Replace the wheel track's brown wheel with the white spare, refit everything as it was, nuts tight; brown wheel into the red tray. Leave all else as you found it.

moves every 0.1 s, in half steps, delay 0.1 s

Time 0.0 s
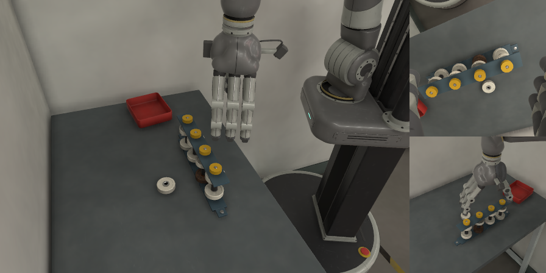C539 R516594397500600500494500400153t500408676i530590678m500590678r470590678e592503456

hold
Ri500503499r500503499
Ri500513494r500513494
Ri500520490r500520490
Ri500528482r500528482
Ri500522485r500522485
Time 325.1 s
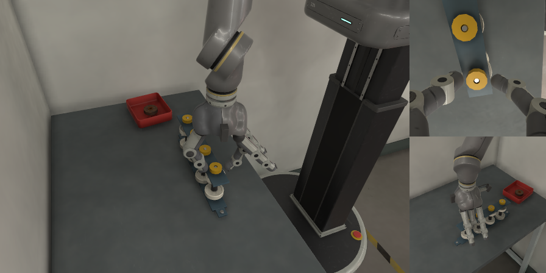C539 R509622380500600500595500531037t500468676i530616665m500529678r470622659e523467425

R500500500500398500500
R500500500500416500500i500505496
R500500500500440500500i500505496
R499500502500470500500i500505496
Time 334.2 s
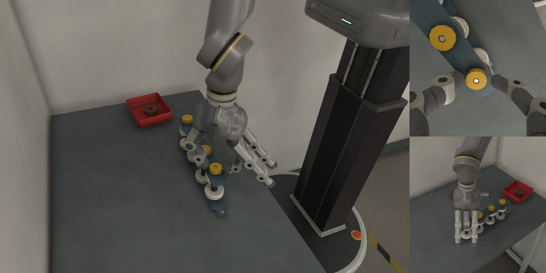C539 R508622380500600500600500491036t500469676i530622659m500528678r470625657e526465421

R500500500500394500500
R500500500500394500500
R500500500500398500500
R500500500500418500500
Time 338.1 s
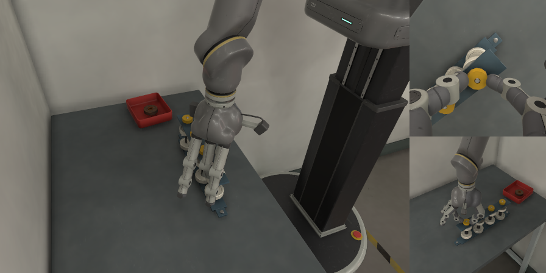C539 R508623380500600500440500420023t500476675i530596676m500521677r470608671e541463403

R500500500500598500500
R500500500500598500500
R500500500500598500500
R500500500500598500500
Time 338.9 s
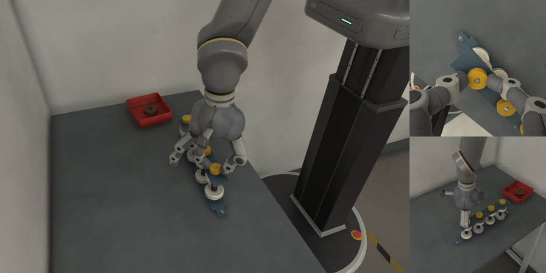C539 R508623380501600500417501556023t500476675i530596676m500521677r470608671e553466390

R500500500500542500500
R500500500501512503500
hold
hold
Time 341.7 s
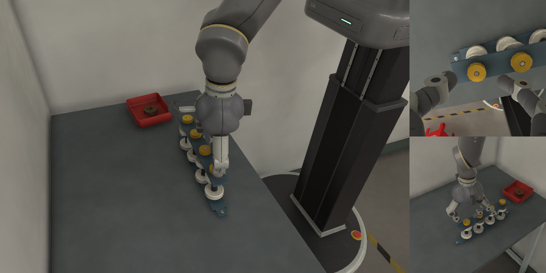C539 R508613381500600500493500600065t500454676i530614666m500542678r470617664e567462386

R481424545i500508493
R476432556
R475442565i500502498r500504496
R474448567r500503497
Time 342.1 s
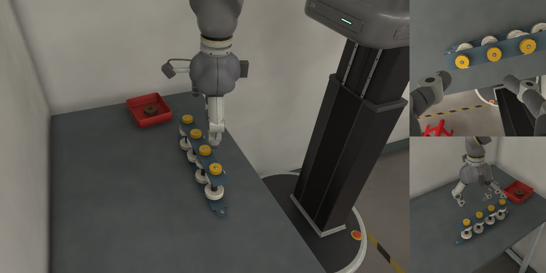C539 R504597391500600500494500600071t500452676i530623658m500546678r470622660e568451395

R476452561r500503497
R483464547r500505496
R490478529
R494490513r500503497
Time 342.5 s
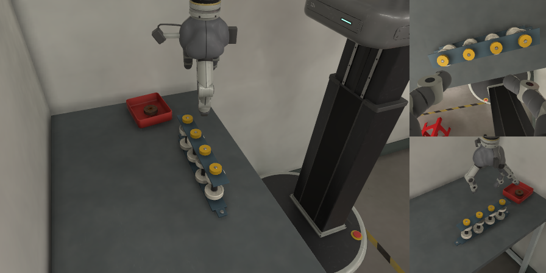C539 R500588403500600500493500600072t500452676i530624657m500546678r470623658e567446402

hold
hold
R500500500
hold
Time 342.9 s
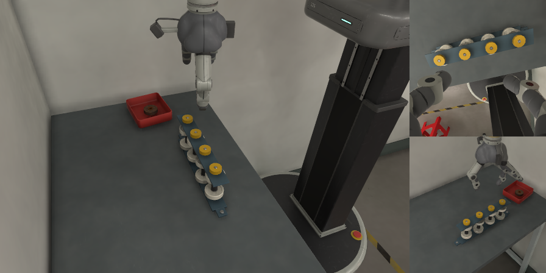C539 R499587404500600500493500600072t500452676i530624657m500546678r470625657e567446402

hold
hold
hold
hold
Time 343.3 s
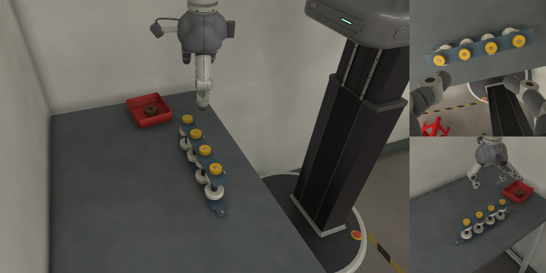C539 R499587404500600500493500600072t500452676i530624657m500546678r470625657e567446402

hold
hold
hold
hold
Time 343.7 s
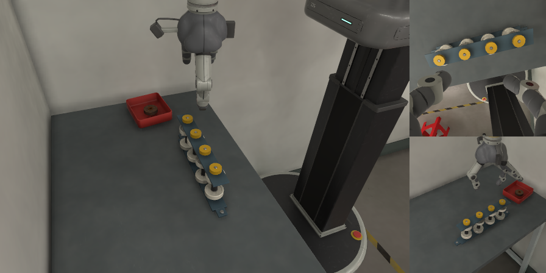C539 R499587404500600500493500600072t500452676i530624657m500546678r470625657e567446402

done
